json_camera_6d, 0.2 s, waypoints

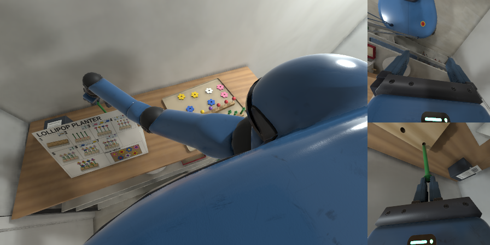R -481 -118 784, -48 22 85, -42 79 -45, 11. L -238 463 600, 0 50 87, -82 50 -29, 94. Base. Camera 824, 0 -50 -87
{"right": {"position": [-0.481, -0.118, 0.784], "rotation": [0.770, 0.569, 0.289, -0.417, 0.791, -0.448], "gripper": 0.011}, "left": {"position": [-0.238, 0.463, 0.600], "rotation": [0.575, 0.709, -0.408, -0.818, 0.499, -0.286], "gripper": 0.094}, "base": [0.000, 0.000, 0.000]}

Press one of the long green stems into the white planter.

{"right": {"position": [-0.481, -0.106, 0.806], "rotation": [0.769, 0.569, 0.290, -0.417, 0.791, -0.447], "gripper": 0.000}, "left": {"position": [-0.238, 0.463, 0.600], "rotation": [0.578, 0.710, -0.402, -0.816, 0.501, -0.288], "gripper": 0.094}, "base": [0.000, 0.001, 0.000]}
